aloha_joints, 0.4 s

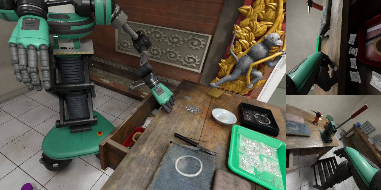R joints 103 20 -86 90 60 -82 71, 576 17 266, 0 0 -100, 100 0 0, 96, tips 15 -12 123, 21 106 124, 4 106 125, -13 107 122, -28 104 102. L joints 0 49 -9 107 0 -65 24, 466 462 0, -3 56 -83, -100 -8 -2, 1, tips 17 -35 106, 18 -58 107, 6 -43 69, -10 -40 61, -21 -39 56. Torso joints 234. Camera 1006 128 461, -79 29 -53, 29 95 8
[-0.005, 0.859, -0.149, 1.867, 0.005, -1.137, 0.410, 0.01, 0.017, -0.035, 0.106, 0.018, -0.058, 0.107, 0.006, -0.043, 0.069, -0.010, -0.040, 0.061, -0.021, -0.039, 0.056, 1.794, 0.354, -1.507, 1.568, 1.046, -1.439, 1.232, 1.00, 0.015, -0.012, 0.123, 0.021, 0.106, 0.124, 0.004, 0.106, 0.125, -0.013, 0.107, 0.122, -0.028, 0.104, 0.102, 0.234]

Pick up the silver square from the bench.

[-0.008, 0.864, -0.145, 1.874, 0.011, -1.142, 0.408, 0.00, 0.018, -0.037, 0.105, 0.019, -0.055, 0.106, 0.006, -0.043, 0.067, -0.010, -0.041, 0.060, -0.021, -0.040, 0.054, 1.794, 0.354, -1.507, 1.568, 1.046, -1.439, 1.231, 1.00, 0.015, -0.012, 0.123, 0.021, 0.106, 0.124, 0.004, 0.106, 0.125, -0.013, 0.107, 0.122, -0.028, 0.104, 0.102, 0.234]
